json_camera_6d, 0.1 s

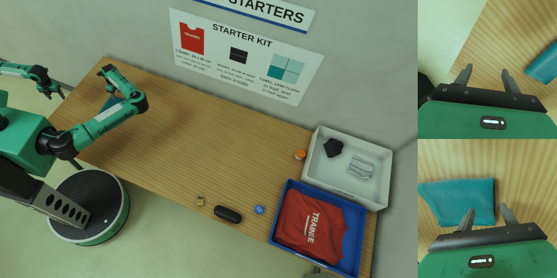R -612 -295 1754, -7 53 85, 25 -81 53, 61. L -927 -254 1612, -2 49 87, 100 -3 4, 69. Base. Camera 2303, 3 -48 -88
{"right": {"position": [-0.612, -0.295, 1.754], "rotation": [-0.966, -0.249, 0.071, 0.248, -0.811, 0.529], "gripper": 0.061}, "left": {"position": [-0.927, -0.254, 1.612], "rotation": [-0.043, -0.873, 0.486, 0.999, -0.029, 0.038], "gripper": 0.069}, "base": [0.000, 0.000, 0.000]}

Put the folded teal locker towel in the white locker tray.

{"right": {"position": [-0.616, -0.293, 1.758], "rotation": [-0.938, -0.323, 0.126, 0.339, -0.778, 0.529], "gripper": 0.061}, "left": {"position": [-0.945, -0.259, 1.612], "rotation": [-0.069, -0.875, 0.478, 0.997, -0.050, 0.053], "gripper": 0.069}, "base": [0.000, 0.000, -0.001]}
